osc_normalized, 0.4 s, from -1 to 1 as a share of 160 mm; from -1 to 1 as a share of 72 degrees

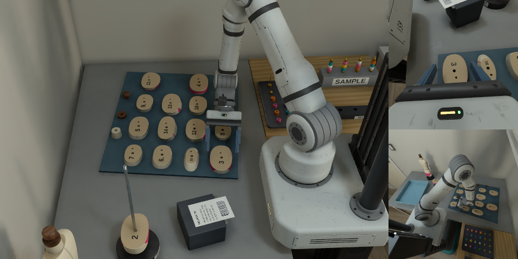R 278 -156 63, 8 73 -68, 99 -11 0, 83. Base. Camera 404 871 1153, -2 -72 -70, -100 4 0

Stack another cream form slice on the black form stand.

[0.004, 0.005, -0.048, 0.004, -0.002, 0.005, -0.52, 0.000, 0.000, 0.000]
